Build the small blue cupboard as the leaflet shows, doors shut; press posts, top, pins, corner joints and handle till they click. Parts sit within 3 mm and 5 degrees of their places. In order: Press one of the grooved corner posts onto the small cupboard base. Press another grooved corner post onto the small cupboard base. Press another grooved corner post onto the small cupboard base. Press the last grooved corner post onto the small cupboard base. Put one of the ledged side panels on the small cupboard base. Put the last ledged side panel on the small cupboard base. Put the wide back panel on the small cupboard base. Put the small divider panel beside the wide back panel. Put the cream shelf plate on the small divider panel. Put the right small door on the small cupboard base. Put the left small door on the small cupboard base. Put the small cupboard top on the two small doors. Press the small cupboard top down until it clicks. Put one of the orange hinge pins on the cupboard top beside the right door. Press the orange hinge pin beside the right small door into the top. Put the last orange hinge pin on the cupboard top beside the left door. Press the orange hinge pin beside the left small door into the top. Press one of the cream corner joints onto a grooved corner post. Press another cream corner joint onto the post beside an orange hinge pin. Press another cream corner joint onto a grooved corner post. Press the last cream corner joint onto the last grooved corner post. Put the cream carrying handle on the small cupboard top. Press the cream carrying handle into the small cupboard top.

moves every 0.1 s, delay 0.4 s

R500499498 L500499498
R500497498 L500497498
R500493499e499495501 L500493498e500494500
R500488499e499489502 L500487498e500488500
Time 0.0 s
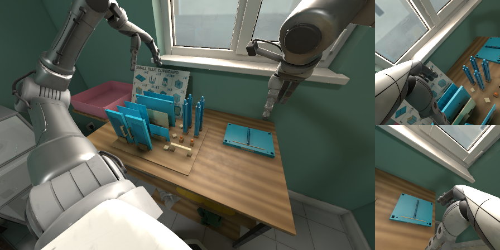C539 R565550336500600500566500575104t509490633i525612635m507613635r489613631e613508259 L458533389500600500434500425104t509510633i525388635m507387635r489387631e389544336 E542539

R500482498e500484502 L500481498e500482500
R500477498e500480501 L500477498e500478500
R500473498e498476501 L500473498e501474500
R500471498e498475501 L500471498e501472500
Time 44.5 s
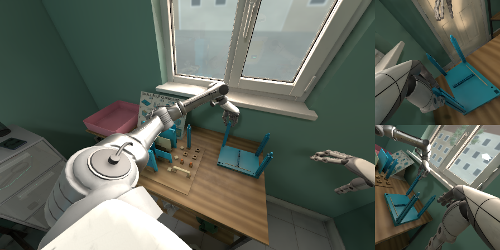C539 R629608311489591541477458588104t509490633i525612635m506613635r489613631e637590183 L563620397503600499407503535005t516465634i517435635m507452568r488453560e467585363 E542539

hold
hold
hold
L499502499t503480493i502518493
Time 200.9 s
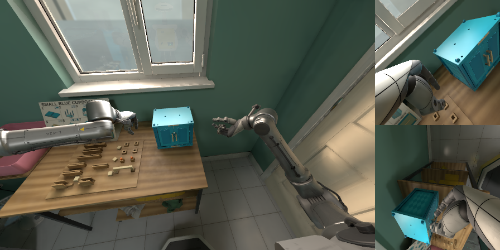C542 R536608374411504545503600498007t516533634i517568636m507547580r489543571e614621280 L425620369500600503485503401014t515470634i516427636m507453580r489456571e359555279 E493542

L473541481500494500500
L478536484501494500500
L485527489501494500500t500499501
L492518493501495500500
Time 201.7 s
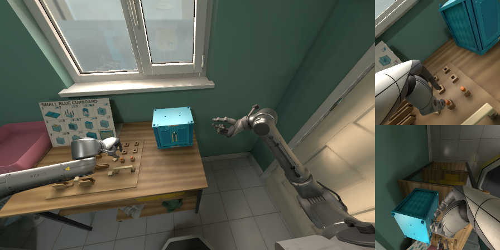C542 R536608374411504545503600498007t516533634i517568636m507547580r489543571e614621280 L402650354500600504502504400014t515470634i516427636m507453580r489456571e351568260 E493542

hold
hold
L501498500
L501499501
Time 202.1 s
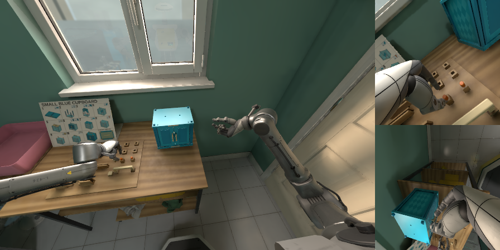C542 R536608374411504545503600498007t516533634i517568636m507547580r489543571e614621280 L401653353500600504505504400013t515469634i516427636m507453580r489456571e352571259 E493542

hold
L501499499
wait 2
L500506499
L500512499
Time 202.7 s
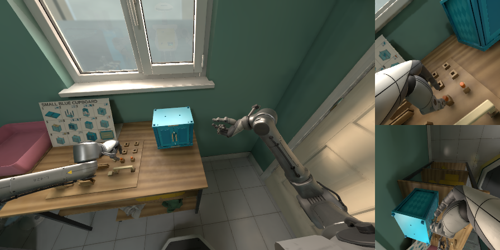C542 R536608374411504545503600498007t516533634i517568636m507547580r489543571e614621280 L401653353500600504505504400013t515469634i516427636m507453580r489456571e352571259 E493542

L501515499501500500500
L501514499t500499500i500502500
L501510498t500496500i500506500e503506503
L500504499500500501500
Lt501496500i501506500
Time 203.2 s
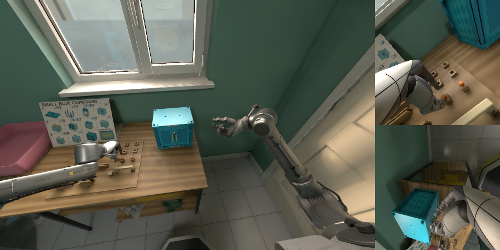C542 R536608374411504545503600498007t516533634i517568636m507547580r489543571e614621280 L401655353500600504505504400013t515469634i516427636m507453580r489456571e352573259 E493542

Lt501496500i501506500
Li501506500
Lt501497500i501506500
Lt500501500i500504499
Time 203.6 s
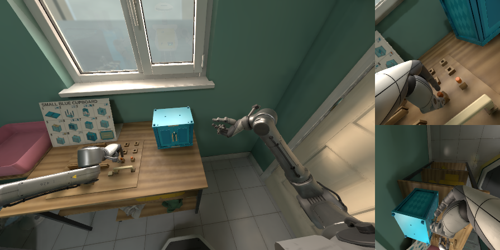C542 R536608374411504545503600498007t516533634i517568636m507547580r489543571e614621280 L401660353500600504505504400008t516466634i516432636m507453580r489456571e353576260 E493542

Lt502488496i502514494m500500498r500500499
Lt505476490i504525488m500500496r500500497
Lt507467485i507532483
L501498499i506532483m500500497r500500497
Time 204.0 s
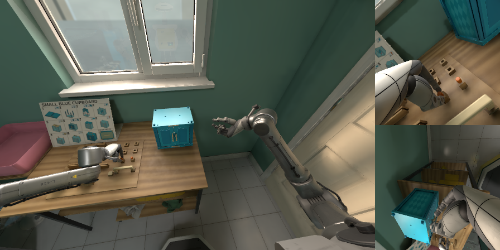C542 R536609374411504545503600498007t516533634i517568636m507547580r489543571e614621280 L401660353499600504505504400002t516463634i518437637m507453580r489456571e353576260 E493542

L501492499t506469486m500500497r500500497
L500485499t504469486m500500497r500500497
L500478499t504469485m500500497r500499497
L501474499t504469485m500500497r500499497
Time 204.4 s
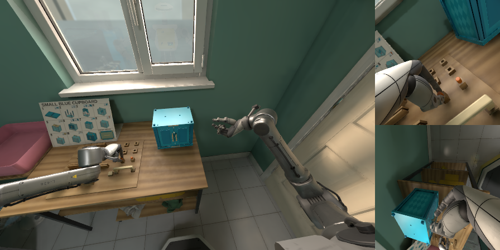C542 R536609374411504545503600498007t516533634i517568636m507547580r489543571e614621280 L401660353499600504505504400000t517461633i518440636m507453577r489456568e353576260 E493542

L504469500500501500500t503469486m500500497r500499497
L508465502500502500500t503469486m500500497r500499497
L518459506500504500500t503469486m500500497
L527455509500504500500t503469486m500499497r500499499e503477518
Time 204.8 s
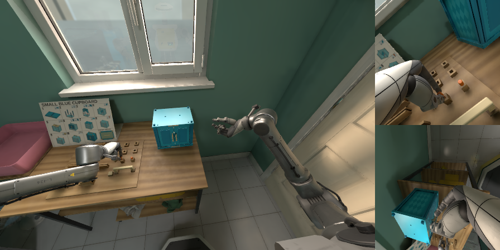C542 R536609374411504545503600498007t516533634i517568636m507547580r489543571e614621280 L401655353499600504505504400000t517461634i517440635m507453573r489456564e352572259 E493542

L535454511500504500500t503469486
L538457512499504500500t503469486
L541459512499503500500t503469486
L542461513500503500500t503469486
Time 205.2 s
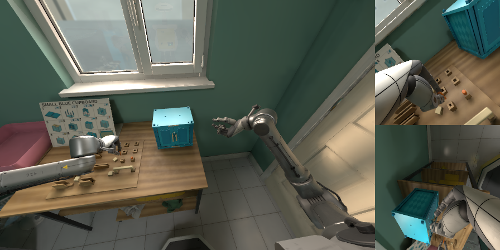C542 R536608374411504545503600498007t516533634i517568636m507547580r489543571e614621280 L405641354500600505502505400000t517461633i517440635m507452570r489454561e351565261 E493542

L543464514500503500500t503469486
L546466515500503500500t503469486e522491538
L548469515500503500500t503469486e525490539
L549471516500503500500t503469486e529493540
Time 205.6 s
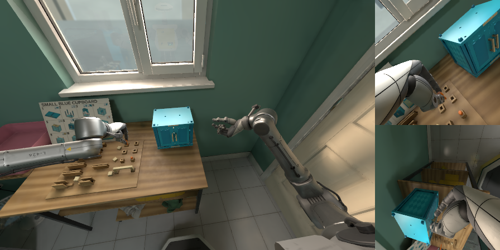C542 R536608374411504545503600498007t516533634i517568636m507547580r489543571e614621280 L419624359500600504497504400000t517461633i517440635m507451568r489454560e354557271 E493542

L550475516500503500500t503469486e533494541
L551479517501503500500t503469486e536495540
L552483517501503500500t503469486
L553486517500503500500t503469486
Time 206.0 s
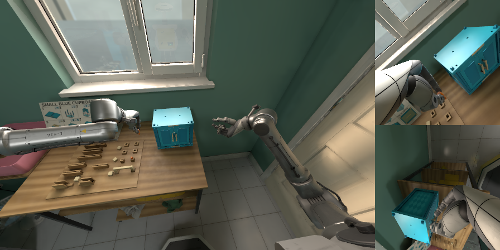C542 R536609374411504545503600498007t516533634i517568636m507547580r489543571e614621280 L438610366500600504493504400000t517461633i517440635m507451568r489454560e363554286 E493542

L554492517500503500500t503469486
L555496518501503500500t503469486
L554502518501504500500t503469485e547505528
L553506517501504499500t503469485e546505524
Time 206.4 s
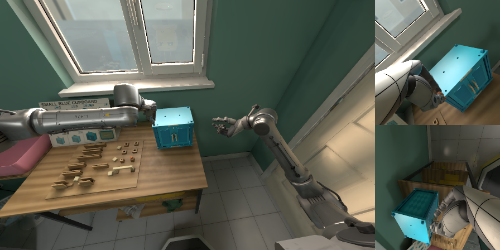C542 R536608374411504545503600498007t516533634i517568636m507547580r489543571e613621280 L458601373500600504489504401000t517461633i517440635m507451568r489454560e376551301 E493542

L547510515501504499500t503469486e542507519
L539512513501504500500t503469486
L527511509501504500500t503469486
L517509505t503469486
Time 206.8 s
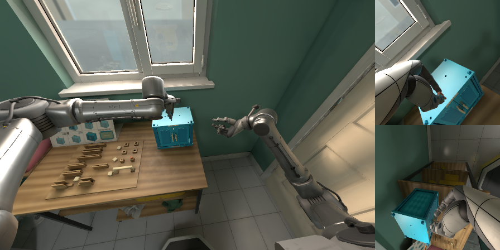C542 R536608374411504546503600498007t516533634i517568636m507547580r489543571e613621280 L481600381500600504484504401000t517461633i517440635m507451568r489454560e395552315 E493542

L508507503501502499500t503469486
L505506501501502499500t503469486
L502503500t503469486
L501502499t503469486
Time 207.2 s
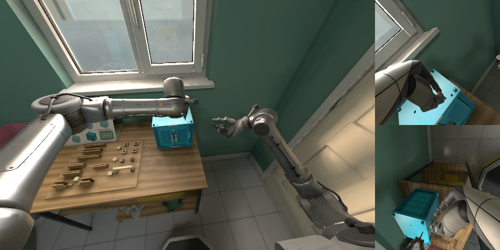C542 R536608374411504545503600498007t516533634i517568636m507547580r489543571e613621280 L498604386500600503479503402000t517461633i517440636m507451568r489454560e410555321 E493542

Lt503469486
Lt503469486
Lt503469486
Lt503469486
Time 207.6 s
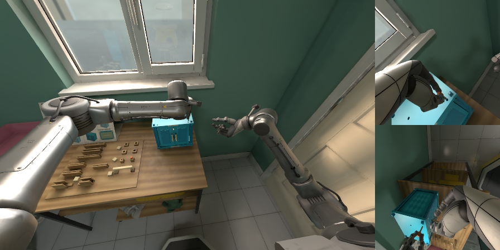C542 R536608374411504545503600498007t516533634i517568636m507547580r489543571e613621280 L501607388500600504476504403000t517461633i517440636m507451568r489454560e413557322 E493542

Lt503469486
Lt502469486
L498499499t502469486
L498499498t502469486
L498499498t502469486
Lt502469486
Lt502469485
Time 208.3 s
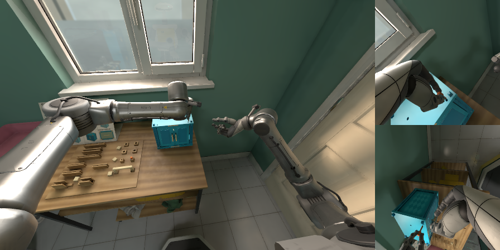C542 R536608374411504545503600498007t516533634i517568636m507547580r489543571e613621280 L501608388501600504476504403000t517461633i517440635m507451568r489454560e413557322 E493542

Lt502469485
Lt502469486
L499500499t502469486
L499501499t502469486
L498502499t502469486
L498502499t502469486
L498503499t502469485
